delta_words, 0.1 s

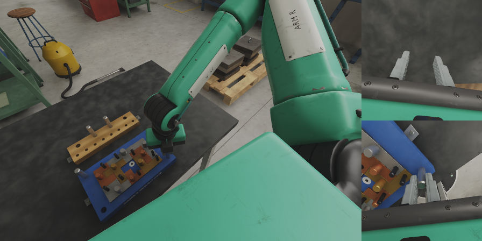R -45 489 241, -1 100 0, 98 1 18, 15. L -542 424 164, -1 100 1, 51 1 -86, 45. Base. Camera 572, 0 79 61, 100 0 0

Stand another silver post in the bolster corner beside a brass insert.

R down 2 tipaway 0 open 13 L right 0 B500500500
